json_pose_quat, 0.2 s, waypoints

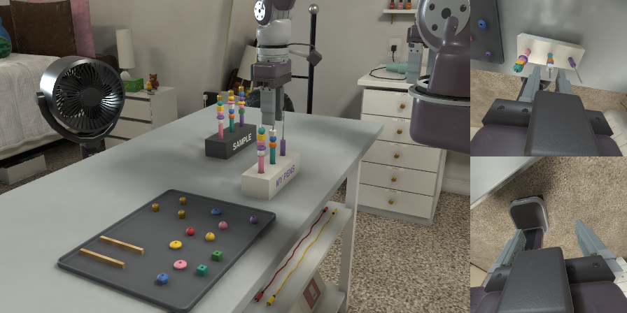R 314 -271 997, 0 0 -100, 0 -100 0, 94. L 468 111 940, -1 0 -100, 31 -95 0, 31. Base. Camera -163 826 1206, 68 -65 -35, -69 -72 -1
{"right": {"position": [0.314, -0.271, 0.997], "rotation": [0.001, -1.000, 0.000, 0.001], "gripper": 0.094}, "left": {"position": [0.468, 0.111, 0.940], "rotation": [0.002, -0.988, -0.155, 0.002], "gripper": 0.031}, "base": [0.000, 0.000, 0.000]}

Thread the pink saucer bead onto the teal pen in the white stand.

{"right": {"position": [0.313, -0.271, 0.997]}, "left": {"position": [0.459, 0.137, 0.968], "rotation": [0.002, -0.988, -0.155, 0.003], "gripper": 0.035}}
